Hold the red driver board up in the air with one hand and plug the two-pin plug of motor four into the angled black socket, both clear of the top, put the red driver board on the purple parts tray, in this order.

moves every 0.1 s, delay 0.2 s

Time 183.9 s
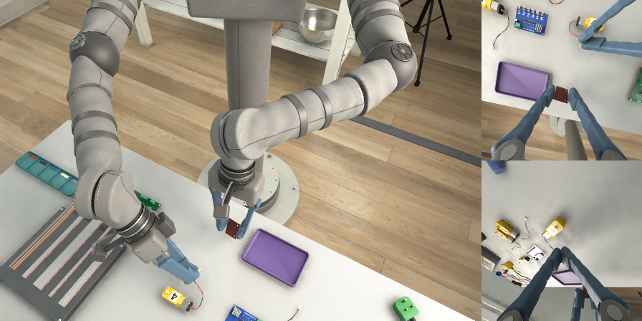C552 R472673308546586478464540584000e419608402 L493669333496599489406500533029e565602386

L510502504521467496500
L509503503520467498500
L509503502519466500500
L508504500517466502500
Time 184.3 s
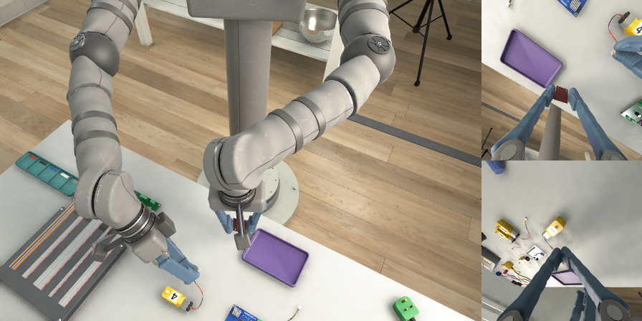C552 R472673308546586478464540584000e419608402 L496669334501599514400502495029e554599385

L507505499515465504500
L507506498514464505500
L506506497512463506500
L505506495510463506500
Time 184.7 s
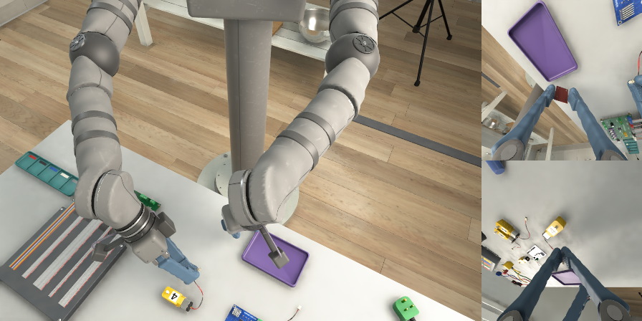C552 R472673308546586478464540584000e419608402 L499671334488594531410503456029e549599386

L504507494508463506500
L504508493507463506500
L504508493505463506500e541535512
L503507493503465505500
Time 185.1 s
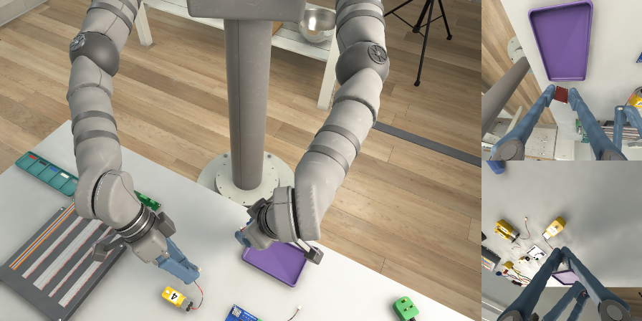C552 R472673308546586478464540584000e419608402 L501673332467589531437504422029e559606387

L503506493502472503500
L502504494501479502500
hold
L501501499500495501500
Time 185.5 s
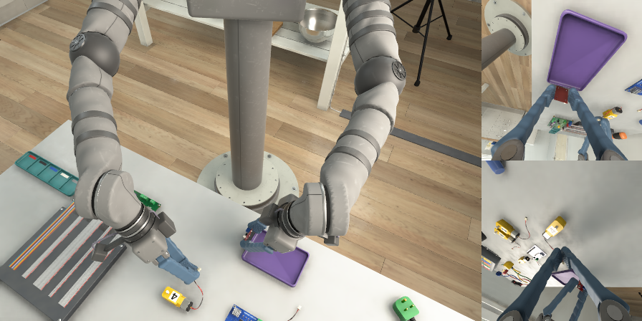C552 R472673308546586478464540584000e419608402 L502675330455587519468505405029e570616391

hold
hold
hold
L500501500501500500500
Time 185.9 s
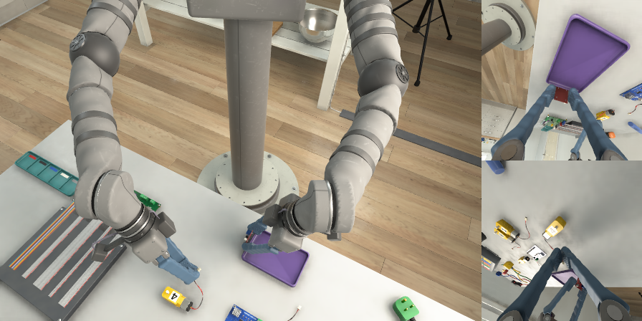C552 R472673308546586478464540584000e419608402 L502676330453587517472504404029e571618392

L501501499
L502502499
hold
L502502499
L501503499
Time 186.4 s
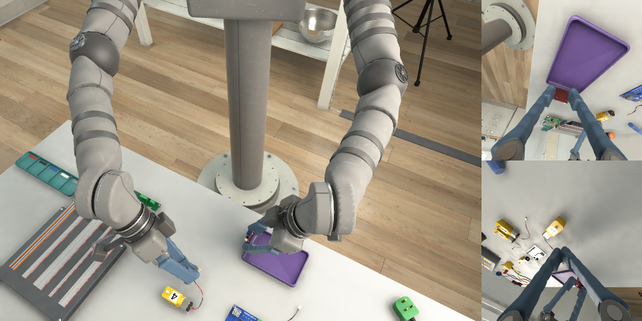C552 R472673308546586478464540584000e419608402 L502676330453586518472505404029e571617392

hold
hold
hold
L500501500
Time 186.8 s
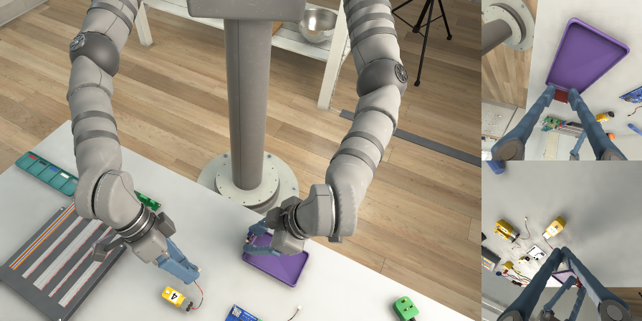C552 R472673308546586478464540584000e419608402 L503677329453586518472505404029e571617392

hold
hold
hold
hold
L500501500500500500510
hold
L500501500500500500509
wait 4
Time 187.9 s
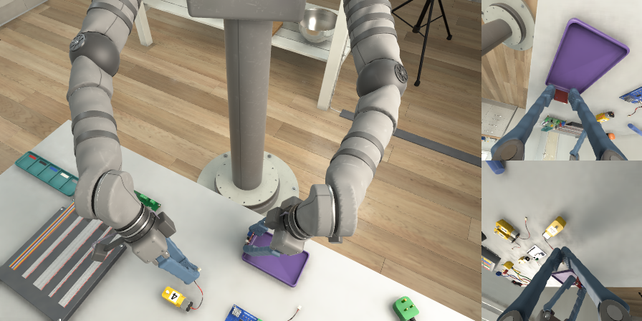C552 R472673308546586478464540584000e419608402 L503677329453586518472505404038e570618392

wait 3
L500498500500500500506
L501495500
L502489499499500500500
L502484498498502500500
L502482498494509499500
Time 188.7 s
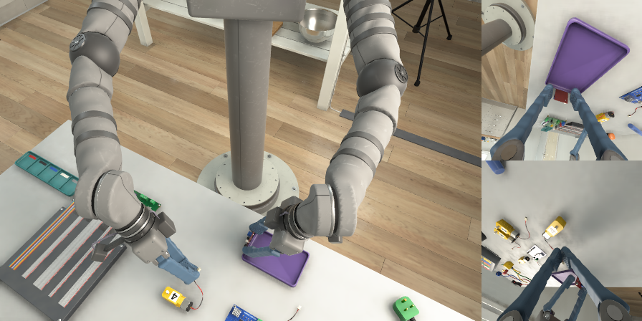C552 R472673308546586478464540584000e419608402 L503677329453586518472505404038e571617392

L502483499489517498500
L501488500482528497500
L501492499477537496500
L499496500474544494500
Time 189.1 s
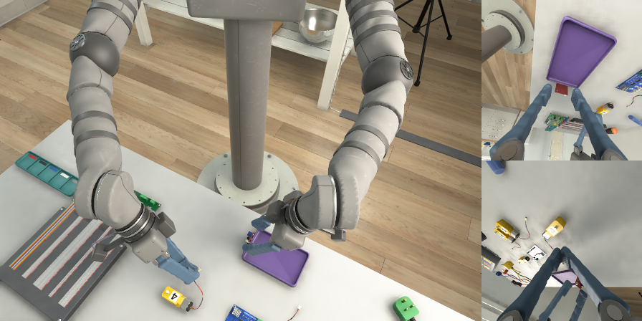C552 R472673308546586478464540584000e419608402 L503671329455588517465500407044e573615391

L499497499474547492500
L499497500476548491500
L499497499478549489500
L499498500481550488500e492482493
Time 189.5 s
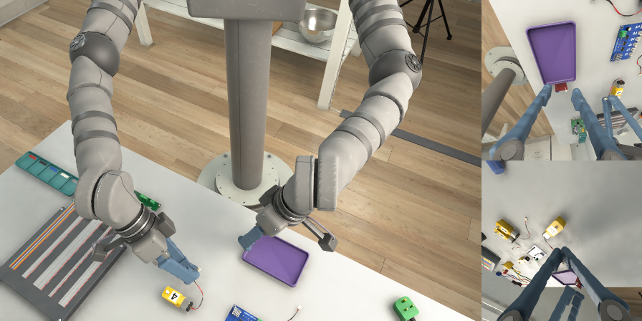C552 R472673308546586478464540584000e419608402 L503669329470595508421479442044e575608389

L499498500484550486500e489481493
L499498500487551485500
L500498500490551483500
L499499501493552482500
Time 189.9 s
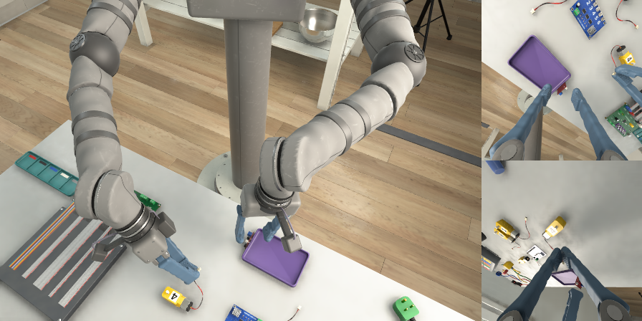C552 R472673308546586478464540584000e419608402 L503668329486599499401486501044e572602386

L500499500496551482500
L499500500499551482500
L499500500502551481500
L499500501506551480500
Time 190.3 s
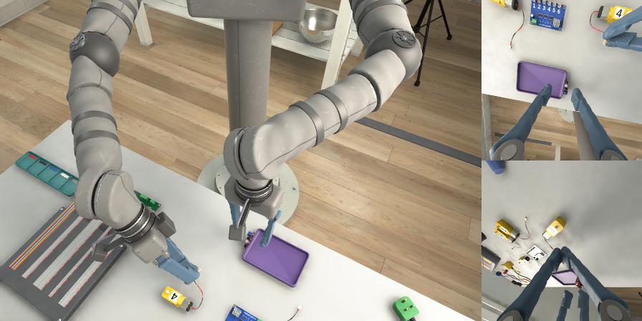C552 R472673308546586478464540584000e419608402 L503668329505600494419508558044e564593384

L499500501509551480500
L499500501512550481500
L499501501514549482500
L499501501515547483500e461495506
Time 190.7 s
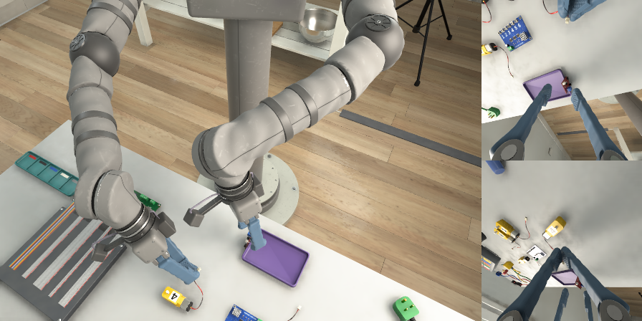C552 R472673308546586478464540584000e419608402 L502668329521597492462515591044e554588383

L499501500515543484500e464498507
L499501500513535487500e471501507
L499500500510525491500
L500500501506514495500
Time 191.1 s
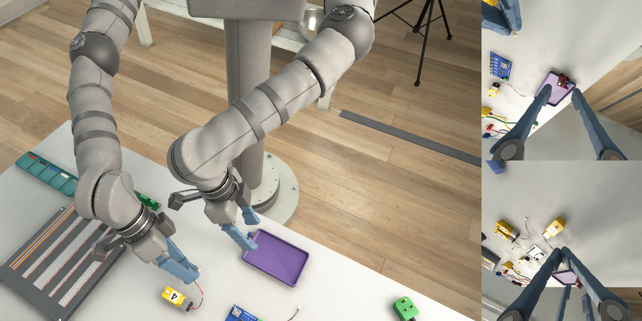C552 R472673308546586478464540584000e419608402 L502668329538592492524498597044e538585385

hold
hold
hold
L499502500499500499496
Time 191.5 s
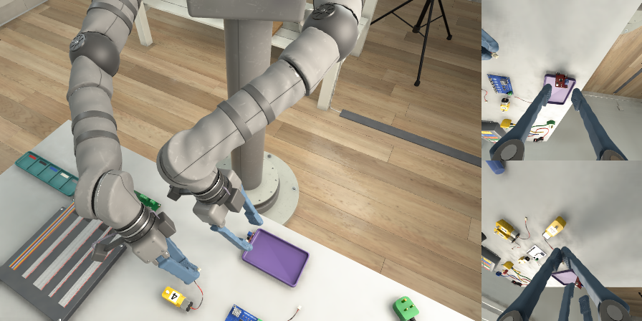C552 R472673308546586478464540584000e419608402 L502668329542590492540490591044e536585386

L499505500497501497500
L499510501495502495500
L499513501493502494497
L498515501494502495500
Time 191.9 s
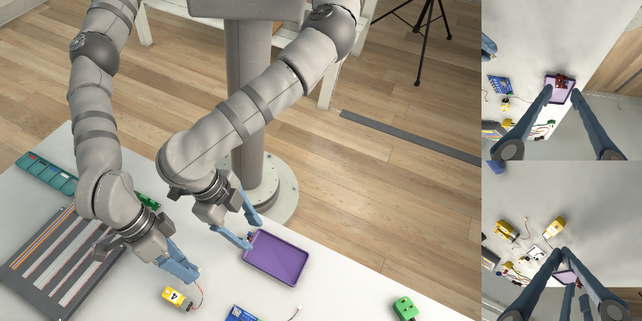C552 R472673308546586478464540584000e419608402 L502669329544589490540490591040e535586386

L498515501495501497500
L498514501497501498500
L498512501
L498509501
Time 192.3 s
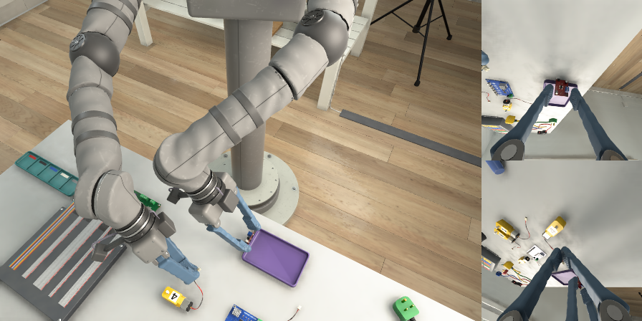C552 R472673308546586478464540584000e419608402 L501675330548586483541494591037e532589387

L499505500
hold
hold
hold
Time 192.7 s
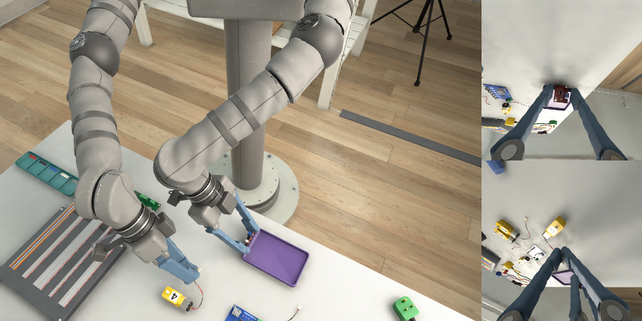C552 R472673308546586478464540584000e419608402 L501677330549586483542495591037e531591388

L500500500500500500494
hold
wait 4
L500500500500500500469
hold
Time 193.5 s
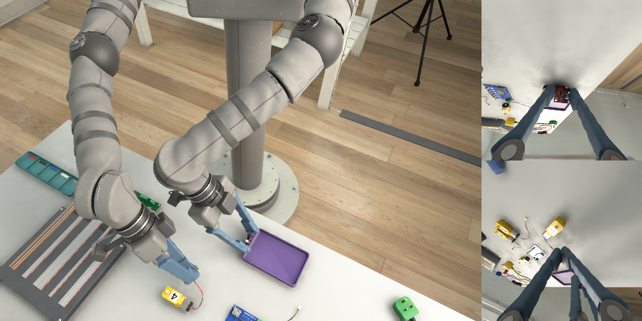C552 R472673308546586478464540584000e419608402 L501677330549586483542495591031e531591388

hold
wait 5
L500498500
L499495500500500501500
L499491500499499503500
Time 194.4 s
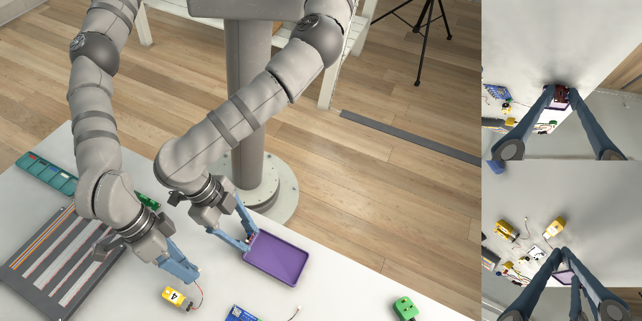C552 R472673308546586478464540584000e419608402 L501677330549586483542495591029e531591388

L498488500496497507500
L498487499493494513500
L497488499490491519500
L496490497488488525500
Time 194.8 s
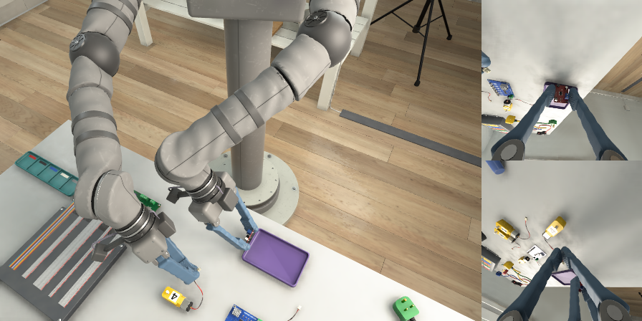C552 R472673308546586478464540584000e419608402 L500674330544588480539501592029e537587386

L495492496488487529500
L494494495488487532500e570516498
L493495494490487533500e569524503
R500500500500500501500 L492497493491487534500
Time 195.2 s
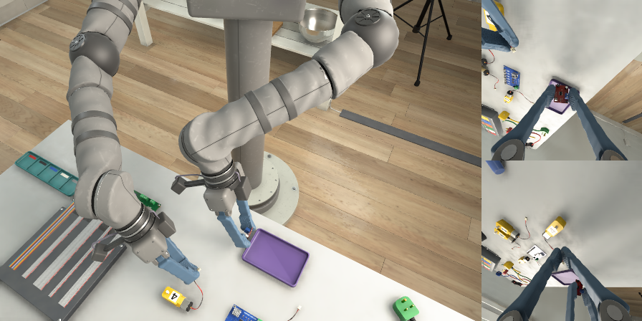C552 R472673308546586478464540584000e419608402 L499671329519594471522524594029e559587383

R501500501500500502500 L492498492493487534500
R501499501500499505500 L491500492495488534500
R502499501501499507500 L490501491496488535500
R502499501501499509500 L489503491498489535500
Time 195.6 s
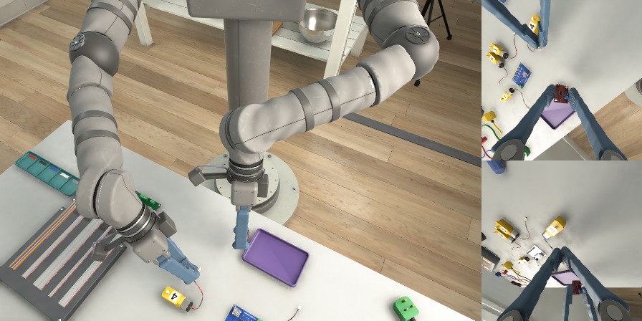C552 R472673308544587478463540584000e419607402 L496669326487592463495537593029e578598387

R503499501501499510500 L487504489500489535500
R502499501500499511500 L484504488502490534500
R503499501500499512500 L482504487503491533500
R503498501501499512500 L481503487503492528500
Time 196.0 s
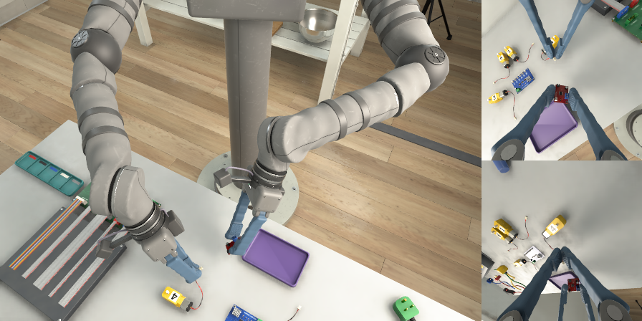C552 R473673309535591479458535584000e422604400 L491670323457580458469530590029e589612394

R503498502501499512500 L482502488502494522500
R502498501501500511500 L485502491501496514500
R502499501500500511500 L489502494
R501499501500500509500 L493501496
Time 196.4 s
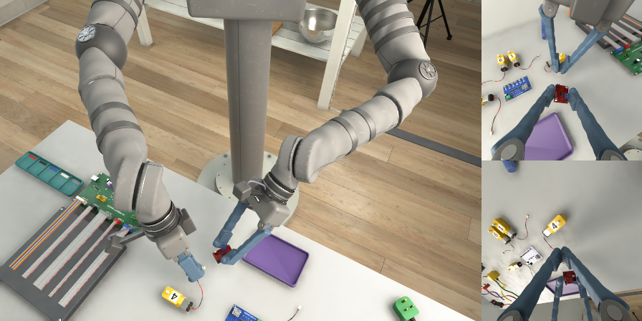C552 R474672309522595480453528584000e426601398 L486671319440567457455517588029e589623400

R502499501500499506500 L495500497
hold
hold
hold
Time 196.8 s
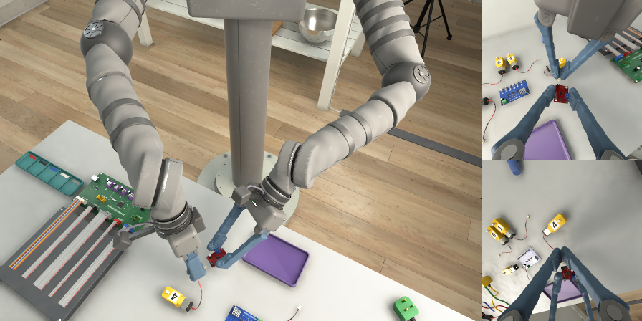C552 R474672309514597480450524583000e430599398 L484671317439566456454516587029e587624400

L499500501501500497500
L498500500502499495500
hold
L498500499501499497500
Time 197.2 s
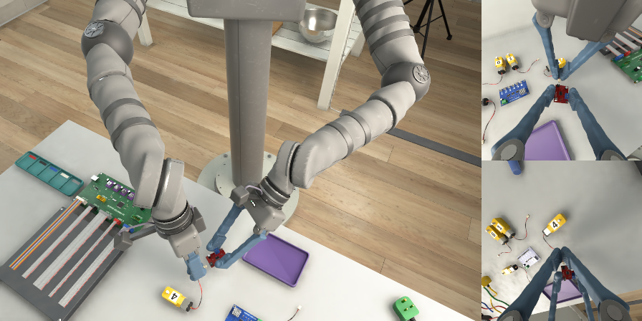C552 R474672309514597480450524583000e430599398 L483671317440567456454516587029e587623399

L498500499
L497499499
hold
hold
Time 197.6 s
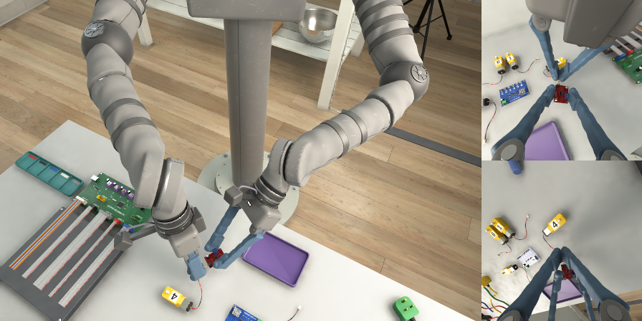C552 R474672309514597480450524583000e430599398 L482671317442569457454516587029e585622398

hold
L499500499
L499501499
hold
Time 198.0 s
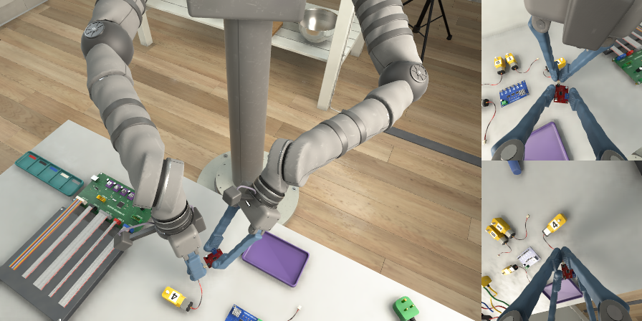C552 R474672309514597480450524583000e430599398 L482671317442569456454517587029e585622397

L499500499
L498500499
hold
L498500499
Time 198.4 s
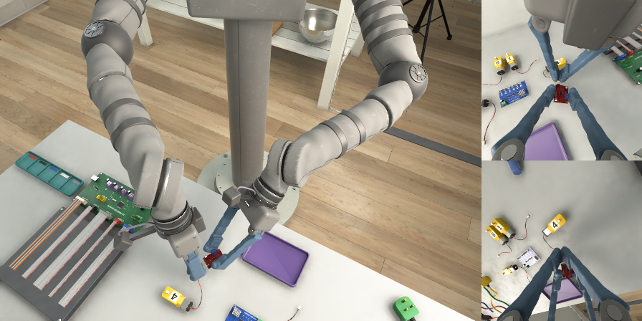C552 R474672309514597480450524583000e430599398 L482671317442569457454516587029e584622397

R501500500
hold
hold
L498500499
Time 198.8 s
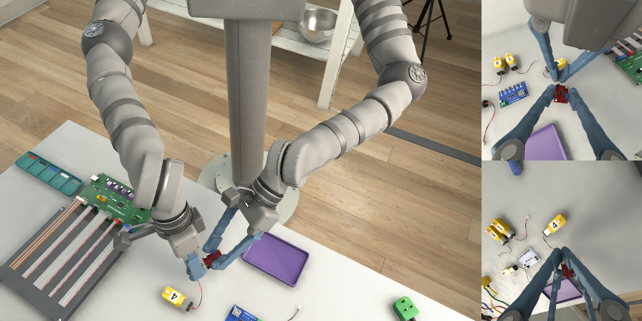C552 R474672309514597480450524583000e430599398 L482671317442569456454516587029e584622397

hold
L497500499
L497500499
hold
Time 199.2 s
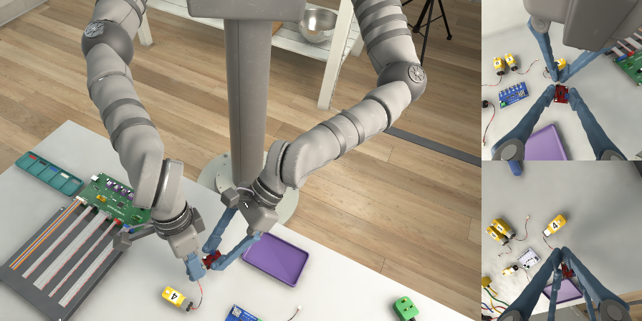C552 R474672309514597480450524583000e430599398 L481671316443569456454516587029e584622397

hold
L498499499
hold
hold
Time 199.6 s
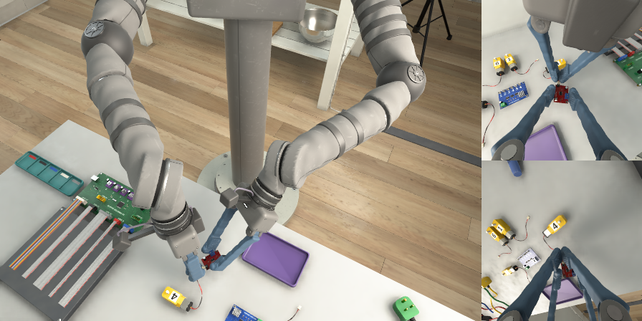C552 R474672309514597480450524583000e430599398 L481671316443569456454516587029e583622397

L497499499
hold
L496499498
L496499498
hold
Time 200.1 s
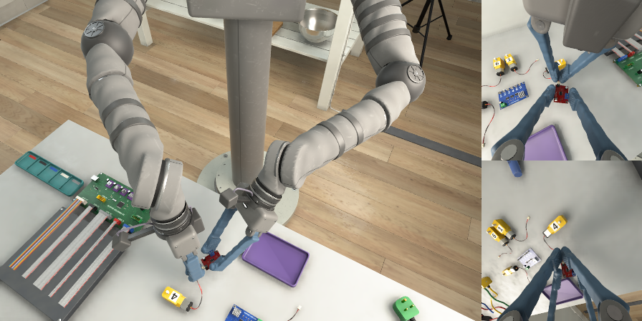C552 R473672309514597480450524583000e430599398 L481671316443569457454516587029e583621397

hold
L497499499
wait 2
L496499499
L495499498
L494498498
L494498498
hold
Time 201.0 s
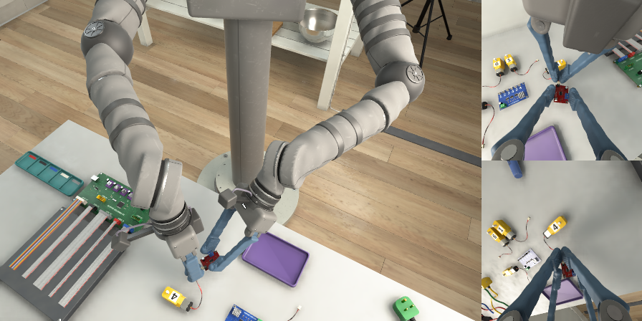C552 R473672309513597479451525583000e430599398 L480671316443570457454516587029e582621396

hold
hold
L495499498
L494499498
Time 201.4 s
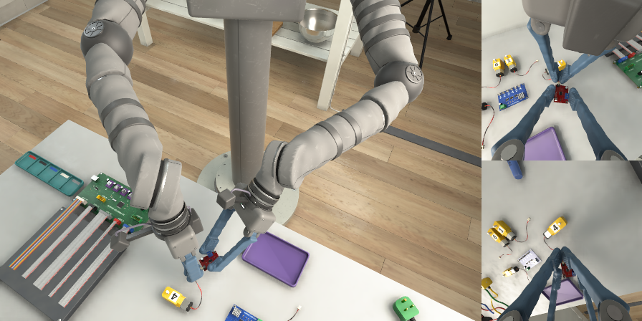C552 R473672309513597479451525583000e430599398 L480671316443570457454516587029e582621396

L494499497
L493499497
hold
hold
hold
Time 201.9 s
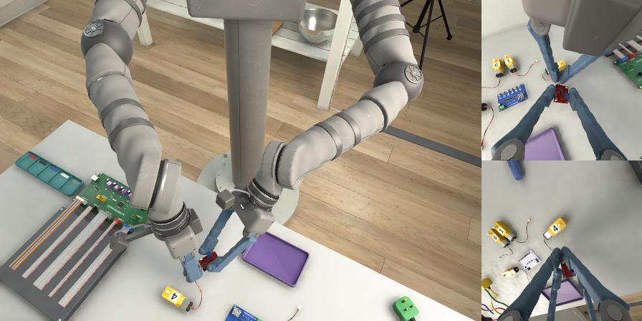C552 R472672308513597479451525583000e430599398 L480671315443570457454516587029e581621396

L494498498
L493498497
R508500504 L492498497
L492498497
hold
L493498497
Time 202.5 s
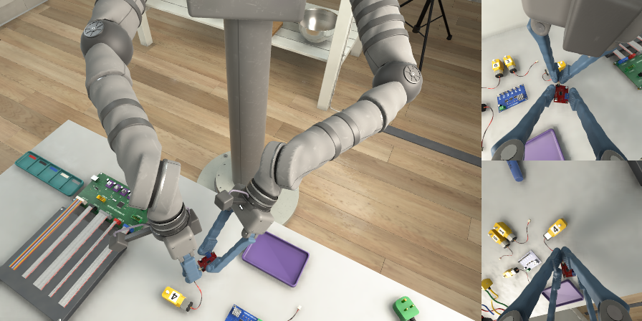C552 R472672308513597479451525584000e429599398 L479671315443570457454516587029e581621396

hold
hold
L492498497
L491498496
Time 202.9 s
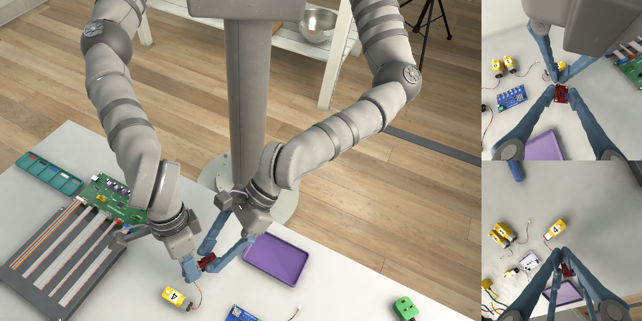C552 R472672308513597479451525584000e429599398 L479671315443570457454516587029e581621396

L490498496
L490497496
L491497496
hold
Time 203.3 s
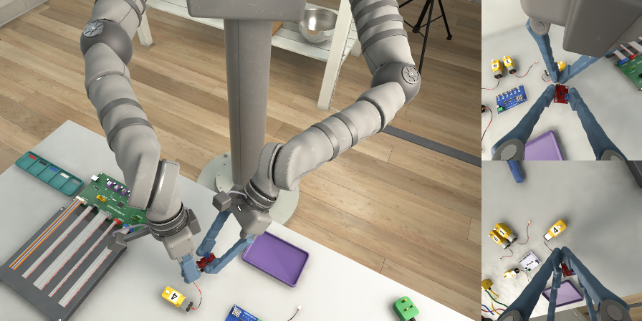C552 R471672308512597479451525584000e429598398 L478671315443570457453516587029e580621396

hold
hold
L493496498
L495497499
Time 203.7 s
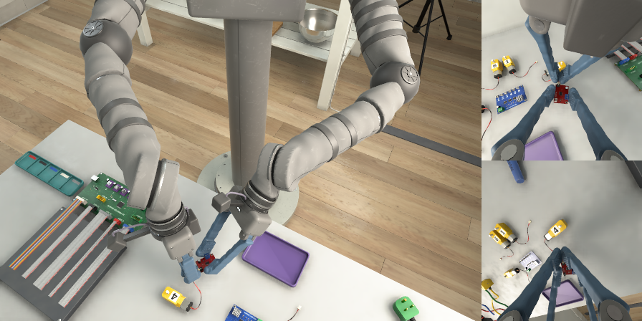C552 R471671308513597479451525583000e429598397 L478671315444570457453516587029e579621396

L498498500
L500499501
L501499501
L502500502
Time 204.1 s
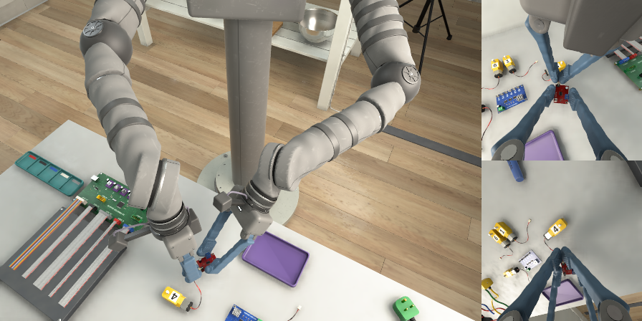C552 R472671308513597479451525583000e429598398 L479672315443570457453516587029e580621396

L502500502
L502500502
L501500501
hold
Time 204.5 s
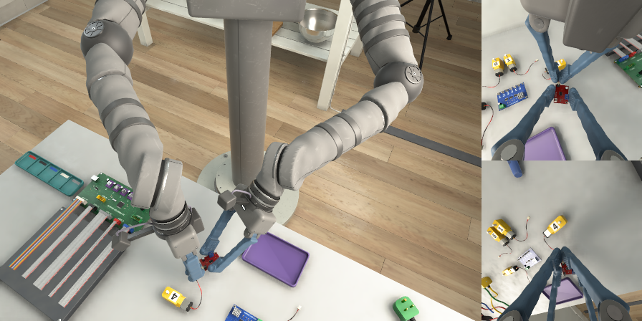C552 R474672309514597480450524583000e430599398 L480672316443569456454517587029e582622397

L500500500
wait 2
L500500500
L501500501
hold
L502501501
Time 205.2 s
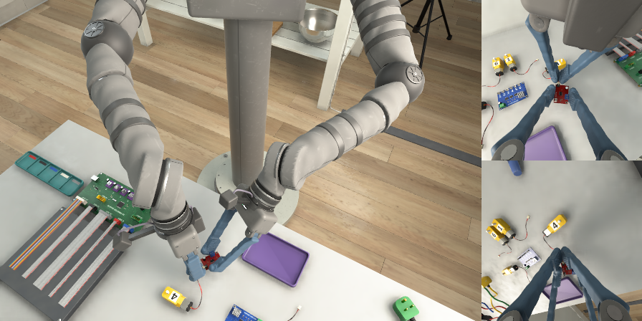C552 R474672309514597480450524583000e430599398 L481672316442569456454517587029e583622397

L502501501
L502501501
hold
hold
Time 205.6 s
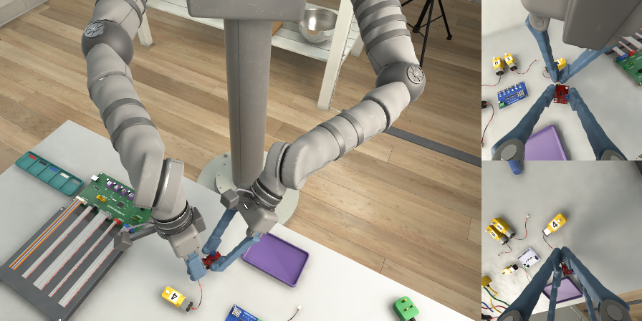C552 R474672309514597480450524583000e430599398 L481672316442569456454517587029e583622397

hold
hold
hold
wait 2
L500499500501500498500
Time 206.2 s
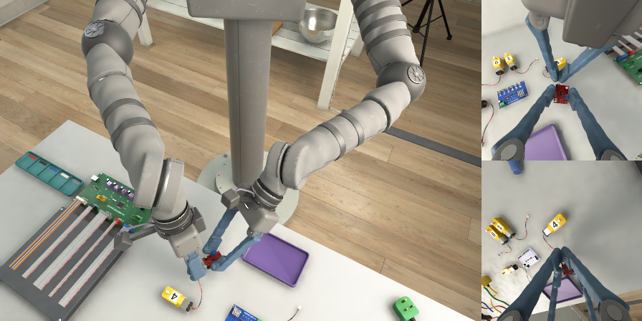C552 R474672309514597480450524583000e430599398 L482672316442569456454517587029e584622397

L500499500502499496500
L500498501504499494500
L500499501504498493500
L500498500504498493500
L499498500503499495500
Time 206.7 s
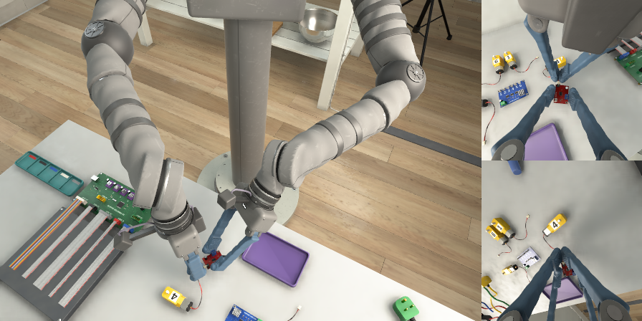C552 R474672309514597480450524583000e430599398 L482672317447574458454516587029e582619395

L498499499502499497500
L497499499
L495499498
L494499498
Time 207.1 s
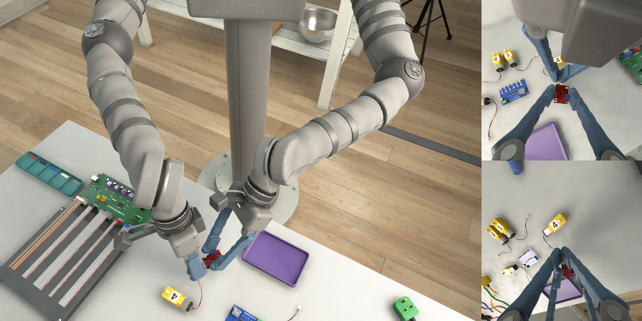C552 R474672309514597480450524583000e430599398 L481671316451577460453516587029e580617394

L494498498
L493498498
hold
hold
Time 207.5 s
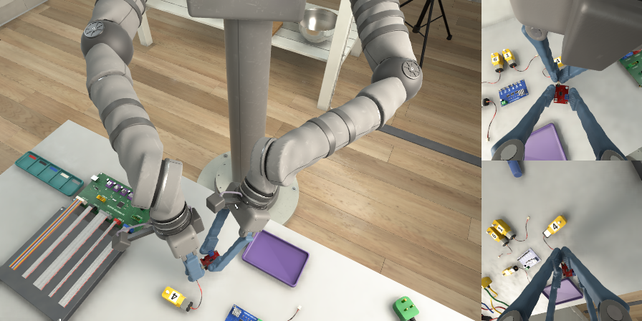C552 R473672309513597480450524583000e430599398 L480671316451578460453516587029e578616393

hold
hold
L494498498
L493498498
L491497497
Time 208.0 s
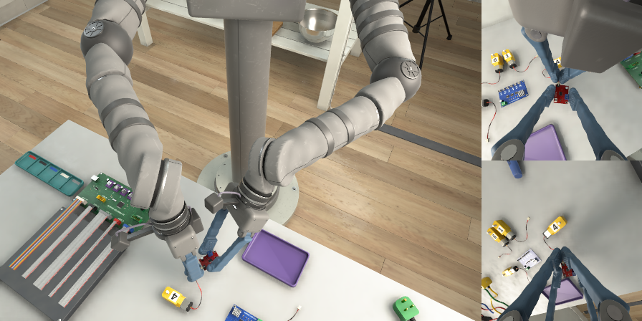C552 R473672309513597479450524583000e429599398 L480671316451578460453516587029e577616393

L490497497
hold
hold
hold
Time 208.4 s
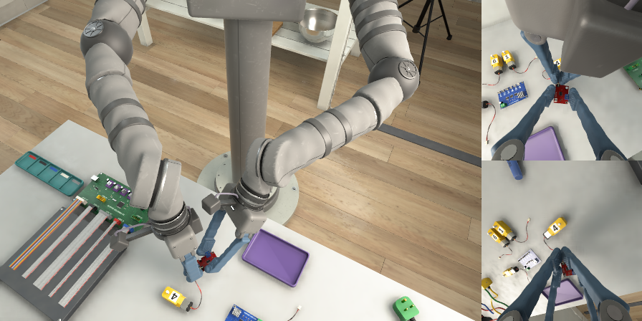C552 R472672309513597479451524583000e429599398 L479671315452578460453515587029e576616392

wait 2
L497498500
L500499501
L503499502
L504500502
L505500502
